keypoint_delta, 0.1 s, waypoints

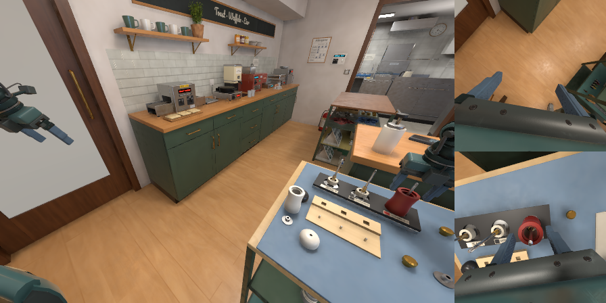R 565 345 340, 9 99 12, 79 0 -61, 62. L -590 227 464, 8 92 38, 98 -1 -18, 110. Base. Camera 1311, 0 51 86, 100 0 0

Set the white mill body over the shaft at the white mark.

R480460500500500500500500500 L499501500501500499501500500 B499500500
